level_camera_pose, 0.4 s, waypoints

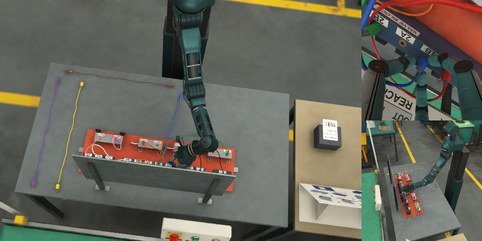R 105 1825 515, -21 94 -28, 98 17 -14, 25, tips 0 -21 152, 18 11 152, -18 10 153. Base. Camera 1927, 6 92 38, 100 -6 0
R526956379479594472598517486025t500500500i500500500m500500500 B500500500

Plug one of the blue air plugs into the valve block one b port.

R526956379479594472597517486015t500505500i496498500m505497500
